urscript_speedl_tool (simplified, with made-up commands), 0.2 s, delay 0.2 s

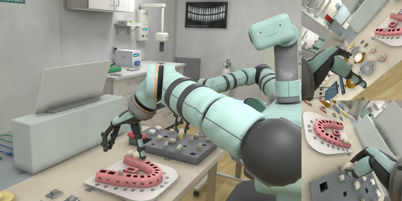R 136 418 1253, 1 100 -1, -100 0 -6, 10, tips 13 24 104, 13 54 105, 6 37 53. L -54 288 705, 0 100 0, 86 0 -52, 81, tips 13 10 103, 18 -89 104, 3 -90 105. Base. Camera 556, 1 23 97, 100 -2 0

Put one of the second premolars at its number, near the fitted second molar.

right: speedl(in_tool([0.098, 0.168, 0.000, 0.01, -0.01, -0.71]), a=5)
right: rq_move(255)
right: set_thumb([0.000, 0.000, 0.000])
right: set_index([0.000, 0.000, 0.000])
right: set_middle([0.000, 0.000, 0.000])
left: speedl(in_tool([0.000, 0.000, 0.000, 0.00, 0.00, 0.00]), a=5)
left: rq_move(0)
left: set_thumb([0.000, 0.000, 0.000])
left: set_index([0.000, 0.000, 0.000])
left: set_middle([0.000, 0.000, 0.000])
set_base([0.000, 0.000, 0.00])
